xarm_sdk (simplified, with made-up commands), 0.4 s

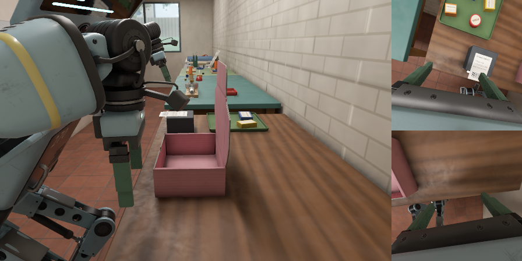R 363 -377 146, 0 0 -100, 0 -100 0, 110. L 421 400 207, 33 0 -94, 0 -100 0, 110. Base. Camera 436 -768 358, 8 94 -32, 100 -9 -1
right.set_servo_cartesian([363.3, -377.5, 146.2, 179.9, -0.2, 0.1])
right.set_gripper_position(850)
left.set_servo_cartesian([420.7, 400.3, 207.0, -180.0, -19.4, 0.2])
left.set_gripper_position(850)
base.move(0.0, 0.0, 0.0)

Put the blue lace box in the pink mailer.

right.set_servo_cartesian([363.3, -377.7, 146.1, 179.9, -0.2, 0.0])
left.set_servo_cartesian([420.5, 400.0, 207.2, -179.9, -19.4, 0.2])
base.move(63.7, -7.7, -10.8)
